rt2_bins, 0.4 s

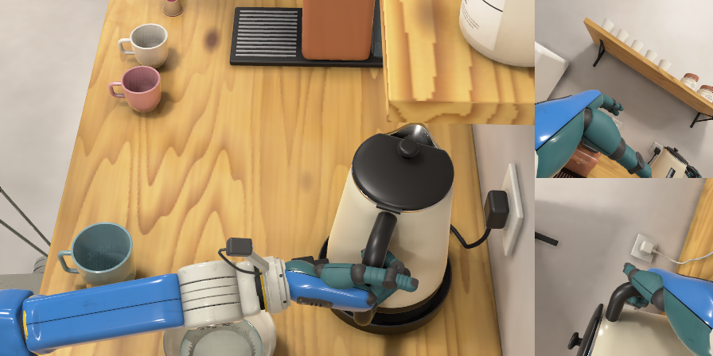R 738 -349 1103, 72 64 26, 69 -67 -27, 0, tips 55 100 78, 21 42 77, 5 51 73. L 469 191 1233, 41 -90 -14, -90 -38 -24, 96, tips 15 12 123, 21 -106 124, 4 -106 125. Camera 591 -934 1939, 0 63 -78, 100 -3 -2

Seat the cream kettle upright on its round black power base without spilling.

0 127 130 122 129 125 128 255 128 128 128 128 128 128 128 128 128 128 128 128 128 128 128 0 128 128 128 128 128 128 128 128 128
